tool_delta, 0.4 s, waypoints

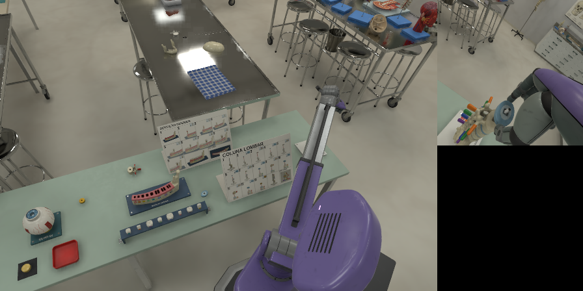R 646 1041 1136, -4 100 9, 91 0 42, 21, tips 15 16 122, 15 72 123, 7 32 73, -8 29 66, -17 31 58. Base. Camera 1390, 2 76 65, 100 -3 0

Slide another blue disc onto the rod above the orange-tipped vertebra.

R499499507500506500485t500508499i501492499m500500500r500500499l500500502 B500500500
